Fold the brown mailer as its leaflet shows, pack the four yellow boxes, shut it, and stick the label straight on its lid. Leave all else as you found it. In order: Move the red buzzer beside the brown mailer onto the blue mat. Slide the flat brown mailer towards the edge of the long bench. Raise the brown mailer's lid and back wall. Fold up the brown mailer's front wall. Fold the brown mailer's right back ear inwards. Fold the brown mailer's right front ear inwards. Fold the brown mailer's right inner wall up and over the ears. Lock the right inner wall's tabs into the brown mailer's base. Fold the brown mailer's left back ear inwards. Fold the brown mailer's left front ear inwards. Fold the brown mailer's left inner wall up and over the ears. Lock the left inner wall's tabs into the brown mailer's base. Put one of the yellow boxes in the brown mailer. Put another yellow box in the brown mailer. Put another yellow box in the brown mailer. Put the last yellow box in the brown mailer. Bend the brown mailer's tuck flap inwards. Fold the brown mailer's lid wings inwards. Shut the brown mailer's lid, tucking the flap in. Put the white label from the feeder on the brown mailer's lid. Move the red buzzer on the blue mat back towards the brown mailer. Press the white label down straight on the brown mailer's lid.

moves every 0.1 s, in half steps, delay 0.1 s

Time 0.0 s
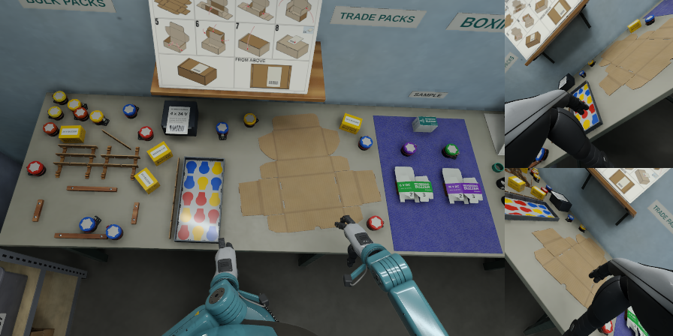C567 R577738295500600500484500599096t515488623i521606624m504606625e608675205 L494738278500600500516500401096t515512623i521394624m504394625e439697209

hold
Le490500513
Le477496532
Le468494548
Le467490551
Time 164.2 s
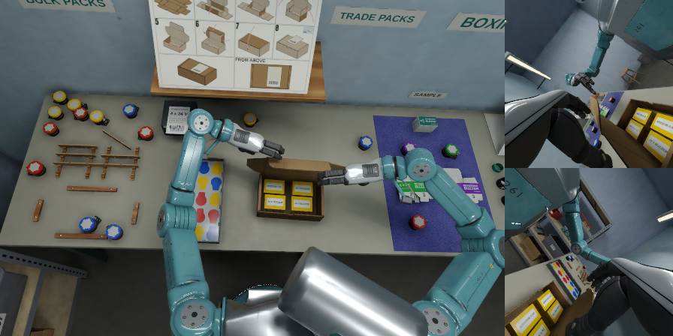C567 R568716337456588515411458485080t515499624i521594626m504594625e657706288 L519722358553584508418548532080t515501625i521406626m504406625e458725305

R507530578505490509500e454516540
R504534553
R503528531
R500516515
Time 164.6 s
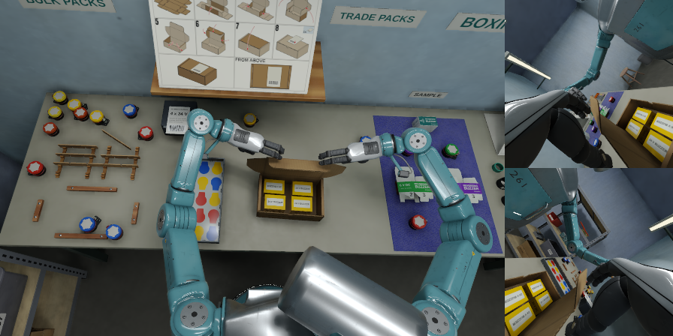C567 R570720353448584513416451477080t515499624i521594626m504594625e648709296 L519722358553584508418548532080t515501625i521406626m504406625e458725305

hold
hold
hold
R501504498500496504500 L501504498501504496500
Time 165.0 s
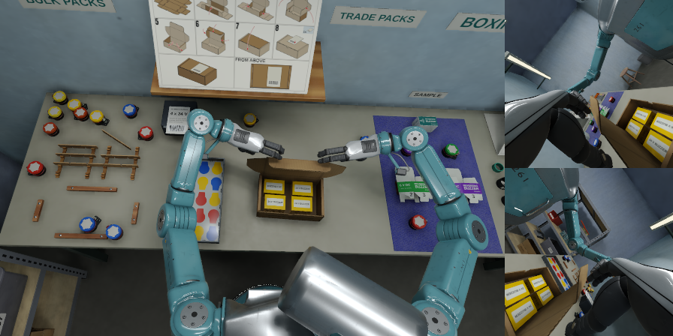C567 R570722355448584514415452477080t515499624i521594626m504594625e647710297 L519722358553584508418548532080t515501625i521406626m504406625e458725305

R504510495502490505500 L499510497502510494500
R506520491505482504500 L497520492504518495500
R508526486509476499500 L496524488507526499500
R506530481510472491500 L496528483512530507500
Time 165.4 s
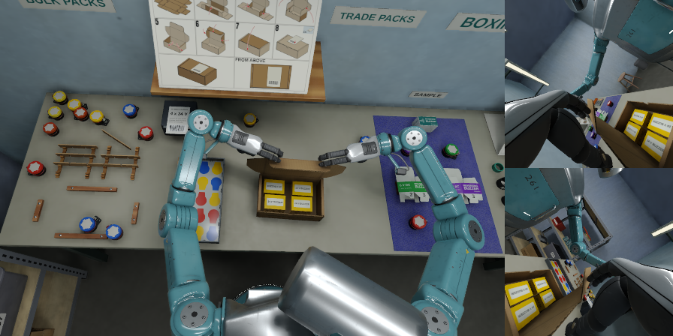C567 R571725353445583511419450468080t515499624i521595626m504594625e646712297 L519725356556583505423550540080t515501625i521406626m504406625e459725305

R504528480512472481500 L497526481515528517500
R501528481511476472500 L497526481513524527500e494478510
R498528484506484470500i501497500 L498526484508516529500e488474508
R495524485493500480500i501495500 L500524483496500520500e486494499
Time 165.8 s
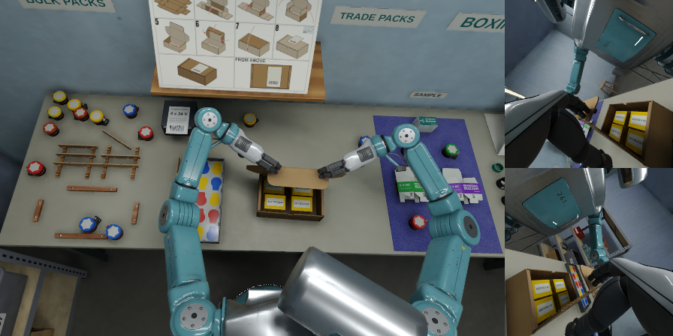C567 R572730349455589508421465450082t515499624i521597625m504595625e643711300 L518730353546589503427535559082t515501625i521404625m504405625e460722307

R495524485483518493500 L504524484485484511500i501502500e484518487
R494524489478528502500m500496501 L507524488478474502500m500504501e482534480
R491520490478530506500m500494501 L509522488476470495500m500506501e481538473
R489516489480532512500i500501500m500493501 L510518487478468489500m500508501
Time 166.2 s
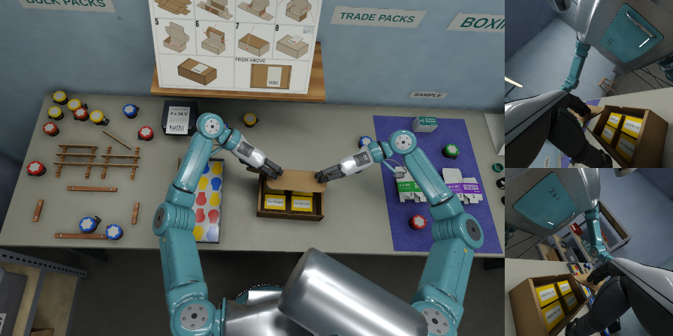C567 R571733345458591503415462463082t515499624i521593625m504599624e645712298 L518733349542591498420538547083t515501625i522406625m504401625e456724306

R486514486483532515500m500492501 L513514484480468486500t501498500i499503500m499503500
R483514484484530519500t502502500 L517514483481468482500t502493501i499505501m499502501
R478514485484528524500m499494501e526526461 L519514484483472478500e497560454
R471514486488524530500m498495501e519532462 L526512484485478473500t502492501i500504500m499502500
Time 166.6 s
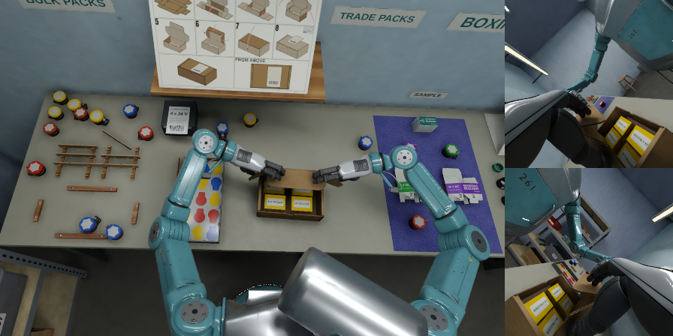C567 R568735342447585503416448486081t513497624i521594625m505594625e650717291 L521735345553585497418552524079t513501624i521410626m505403625e452733298

R468512487491518533500t503504501m498497501 L530510484487482467500m499503500
R479508494492510536500 L521504491489488463500t501496500m500503500
R493500501491506538500t503504501 L506498500489494463500
R504496506489502539500m499499500 L495494507485498462500
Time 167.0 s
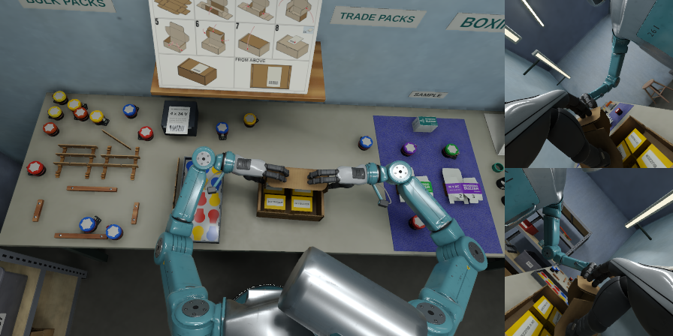C567 R562736340429570504430429496079t515499624i521594625m504592626e652724284 L526736343571570496430571511073t514497625i521413626m504406625e454744289

R512492509485502537500t502503501e472552484 L490492509483500463500t501499500
R513490512481504536500e466554482 L488492513479498466500i501500500
R514490514477508532500m500502500e469550481 L488492514475494471500t501500500i500499500m500499500
R510492517473512524500m501502499e476542480 L491492516471486480500
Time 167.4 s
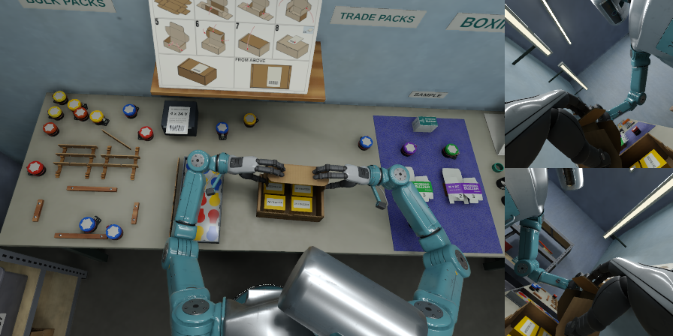C567 R564733342414550499450414506078t516499625i521594625m503592626e647734280 L524733344586550489449586500074t514498624i521411625m504407625e458748287

R506494517469516513500m501502499e481536477 L495494517468482489500t501499500i500501500
R501496518467518506500t500503500e492524477 L498498516467482497500
R500500515470518501500m500501500 L500500515469484503500
R502502512477514499500 L502502512477488504500
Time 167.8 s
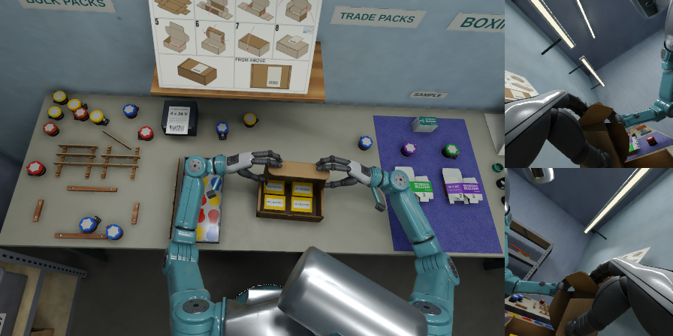C567 R565732345410543499459414530079t516500625i521594625m504594625e644741276 L523732348590543489456586475075t514499624i521411625m504406625e459750283

R501500507486508499500t499502500 L501502507486492503500
R499500504492504499500
L502500501499498502500
hold
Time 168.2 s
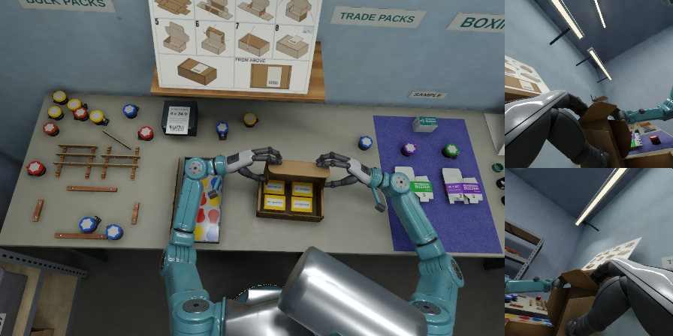C567 R565732347410544500460418540079t516500624i521594625m504594625e646741275 L524732349589544489455582465075t514498624i522411625m504406625e457751282

hold
R498502499500498496500 L497502501497498497500
R494504498501496492500 L497502503494496493500
R492508488507492488500t499501500 L501504503496502500500
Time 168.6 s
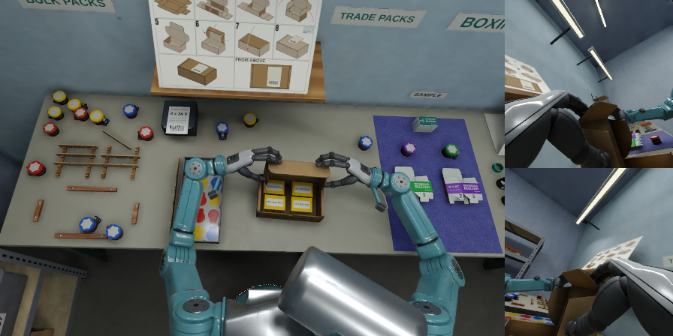C567 R565733346411546499458419540078t516500624i521594625m504594625e646740275 L523732349590543490456582464075t514498624i521411625m504406625e457751282

R489512478513488488500 L508506497502510512500t501501500i500495500
R490516470523486490500 L510508487513516516500
R492518467531486493500 L507510477523518513500t499502500
R493520465533486492500t500500501i499498501 L504514469531516508500
